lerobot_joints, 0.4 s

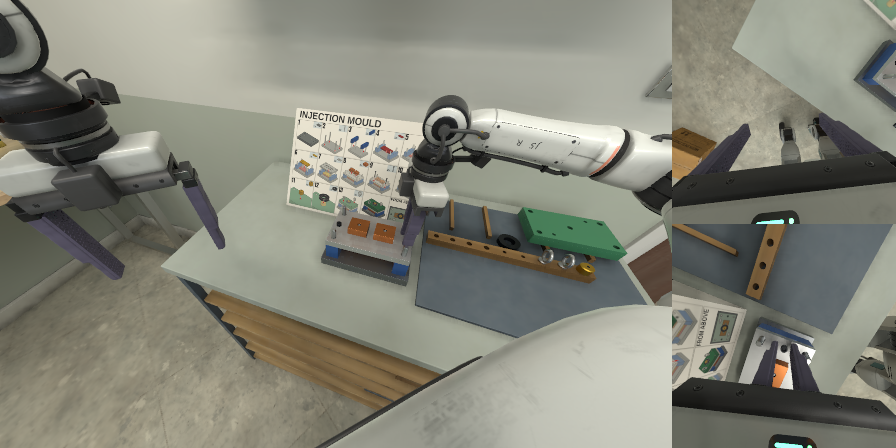R joints 88 69 -84 114 -89 94 163, 405 -326 102, 0 1 -100, -88 48 1, 23. L joints 108 31 -88 98 107 -99 69, 436 115 223, 0 0 -100, 0 -100 0, 128. Torso joints 378. Base. Camera 145 -32 490, 65 -28 -70, -39 -92 0
{"right_j1.pos": 87.9, "right_j2.pos": 69.2, "right_j3.pos": -84.1, "right_j4.pos": 113.8, "right_j5.pos": -88.7, "right_j6.pos": 93.9, "right_j7.pos": 163.4, "right_grip.pos": 18, "left_j1.pos": 108.1, "left_j2.pos": 31.1, "left_j3.pos": -87.8, "left_j4.pos": 98.4, "left_j5.pos": 107.2, "left_j6.pos": -99.0, "left_j7.pos": 69.1, "left_grip.pos": 100, "t1.pos": 378.4, "forward.pos": 0.0, "left.pos": 0.0, "turn_left.pos": 0.0}

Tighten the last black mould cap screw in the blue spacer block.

{"right_j1.pos": 86.1, "right_j2.pos": 68.9, "right_j3.pos": -82.1, "right_j4.pos": 113.6, "right_j5.pos": -88.9, "right_j6.pos": 94.5, "right_j7.pos": 114.0, "right_grip.pos": 18, "left_j1.pos": 108.1, "left_j2.pos": 31.1, "left_j3.pos": -87.8, "left_j4.pos": 98.4, "left_j5.pos": 107.2, "left_j6.pos": -99.0, "left_j7.pos": 69.1, "left_grip.pos": 100, "t1.pos": 378.4, "forward.pos": 0.0, "left.pos": 0.0, "turn_left.pos": 0.0}
